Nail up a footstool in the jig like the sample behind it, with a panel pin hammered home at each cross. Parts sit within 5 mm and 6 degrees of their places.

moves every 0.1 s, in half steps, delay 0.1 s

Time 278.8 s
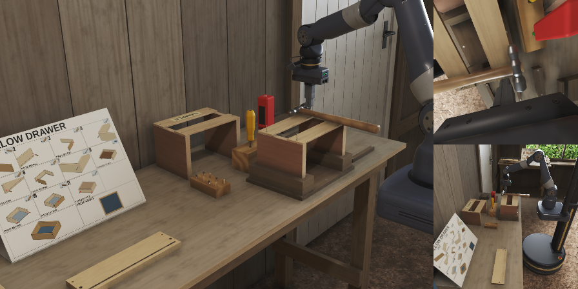C521 R574629669500600500427500569000e620530610

hold
R503506499
R503508499
R501510498
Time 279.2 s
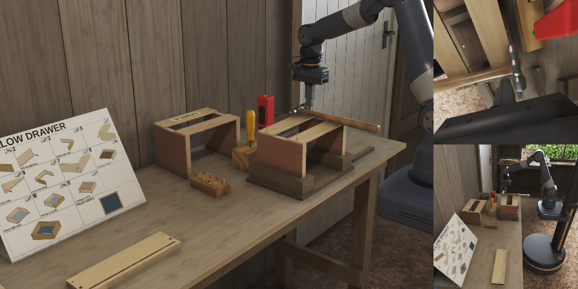C521 R574629669500600500427500569000e620530610

R501512498
hold
hold
R502514496
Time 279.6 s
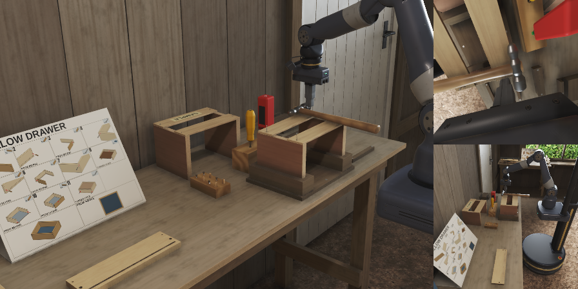C521 R574629669500600500427500569000e620530610

R502516496
hold
R503518499
hold
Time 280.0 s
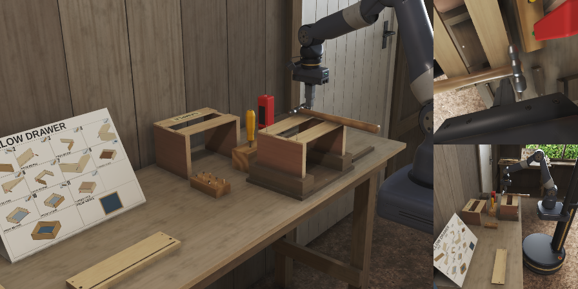C521 R574629669500600500427499569000e620530610

hold
R504522497
R504546495
R507572494
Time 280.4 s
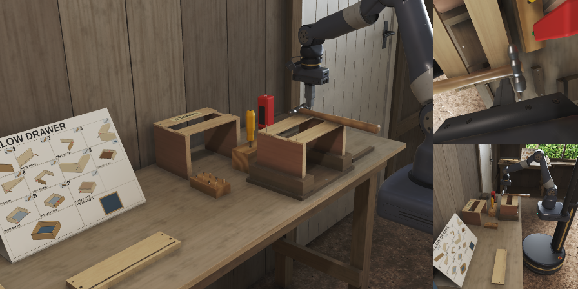C521 R573629669499600501427499569000e620530610

R508572493
R498502504500500500510
R498502504500500500505
hold
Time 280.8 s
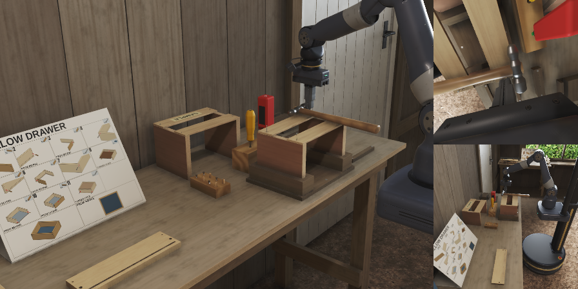C521 R573630669498600501427498569005e620531610

hold
hold
R500494500
R502488501500500500497
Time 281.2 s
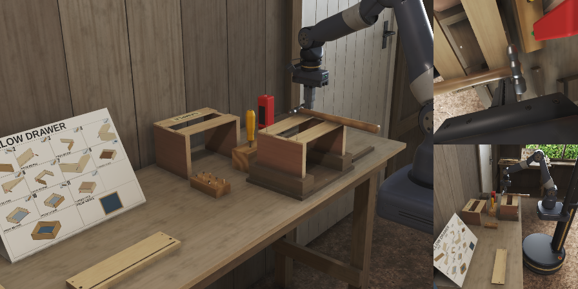C521 R573631669499600501427498569003e620531611

R501484498
R499478497502500501514
R494478493
R492482489
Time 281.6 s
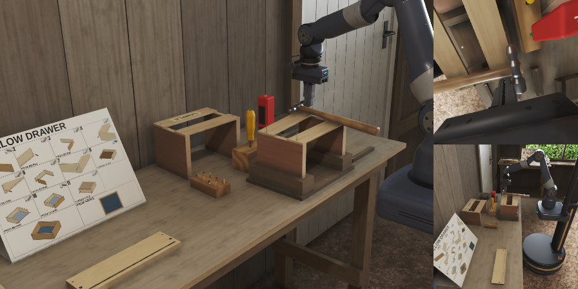C521 R573627669499600502427498569007e621530609

R495492491
hold
hold
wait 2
R499486493500508500500
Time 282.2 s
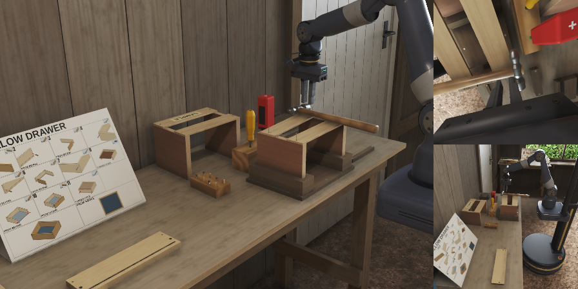C521 R572626668499600502427498569016e621529608

R493476486498516499497
R490482475500524500500
R488494470500532500500
R487498467500538500500
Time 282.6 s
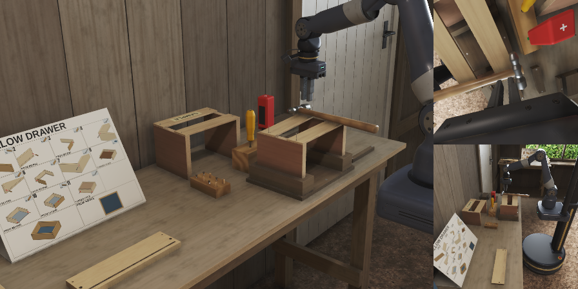C521 R570623665499600502435498576013e621528606

R485500466499538502497
R486500465497536501500
R485500466498536499500
R485500466500536500500
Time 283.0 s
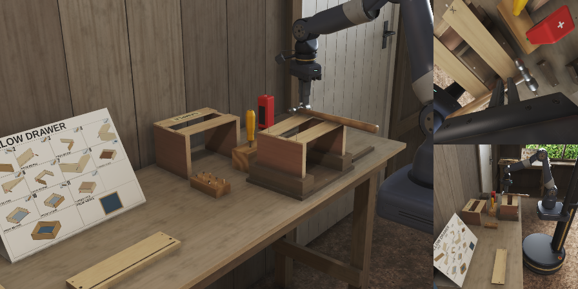C521 R567622657499600501459499591010e621527602

R485500466500538500500
R487500467500536500500
R485500466499536502497
R485500466497536501500
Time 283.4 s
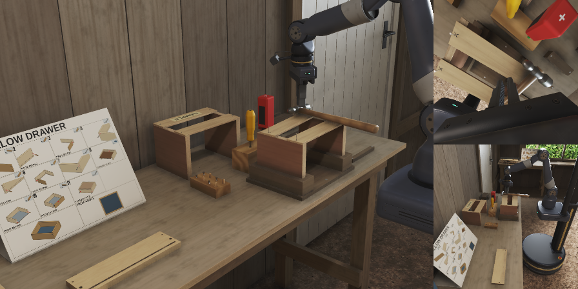C521 R563623649500600501489499599009e621526598

R487500467498536499495
R487500467500536500500
R485500466500538500500
R485504466499538502500
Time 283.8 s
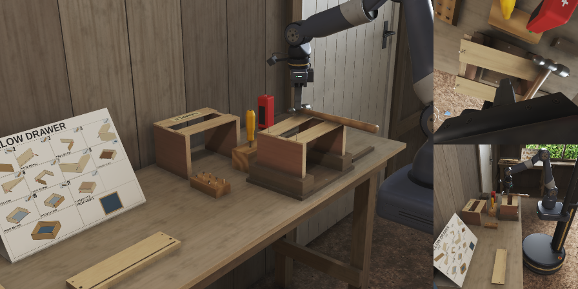C521 R560623643500600501514499599000e620526596

R485506466499536502500
R486508465500536500500
R485512466500536500500
R487516467499536502500
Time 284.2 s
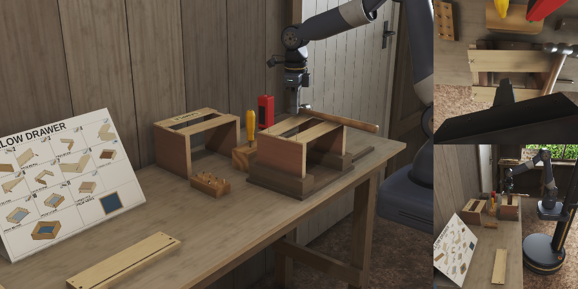C521 R556624635500600501541499591000e619526594

R487518467499536502500
R490516471500532500500
R491512476498524499500
R495508487500514500500
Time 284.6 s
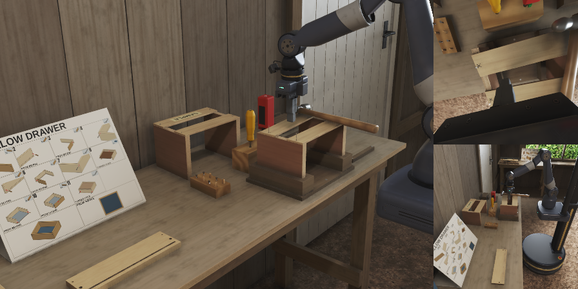C521 R553628627500600501565499576000e616526592

hold
hold
R504498502
hold
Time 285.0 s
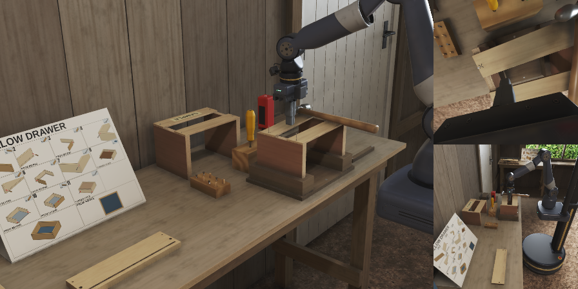C521 R552629626500600501569499573000e616526592

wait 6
R502498501
hold
hold
R501514503
R501530503
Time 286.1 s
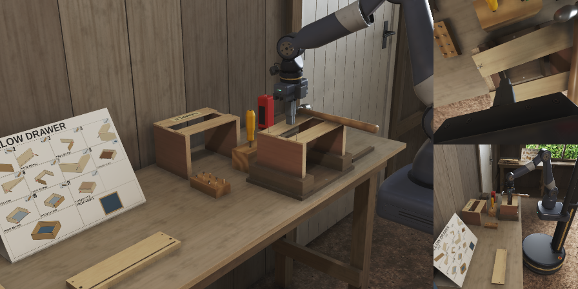C521 R552629626500600501568499573000e616526592

R498536504
R497530505
R495520506
R494510508
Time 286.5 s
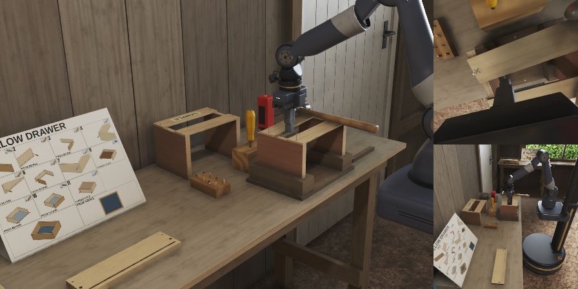C521 R552636627500600501568499573000e613528594

R494504508
R495500506
R496498505
R497498505
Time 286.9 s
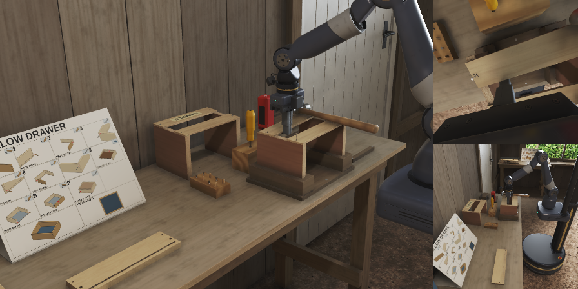C521 R550638629500600501568499573000e611529596

R497498505
R496498505
hold
hold
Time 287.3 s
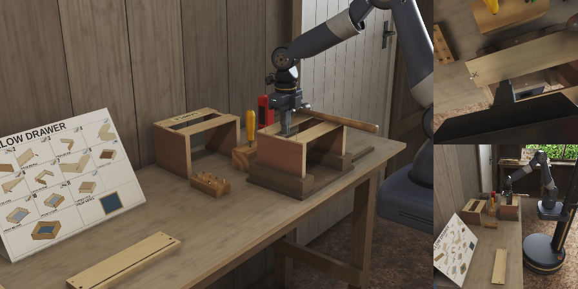C521 R549637630500600501568499573000e610530596

R502500501
hold
hold
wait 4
R507486494
